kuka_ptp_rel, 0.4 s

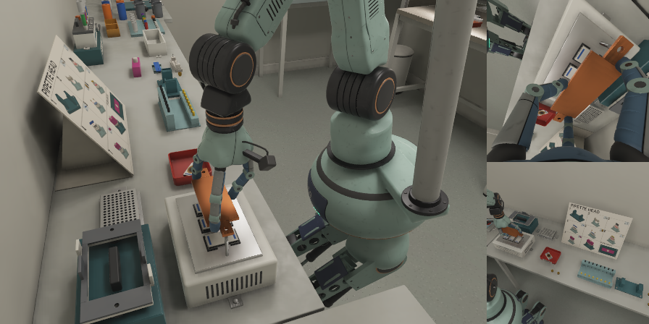R joints -35 2 120 -9 50 30, 296 207 146, 0 -1 -100, 98 17 0, 98, tips 0 -8 146, 70 42 145, -69 42 145. Torso joints 192. Base. Camera 343 715 587, -12 -80 -59, -99 15 0

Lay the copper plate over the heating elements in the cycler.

PTP_REL {A1 0.00, A2 0.45, A3 0.25, A4 -0.10, A5 -0.69, A6 0.14}
GRIP(82.7)
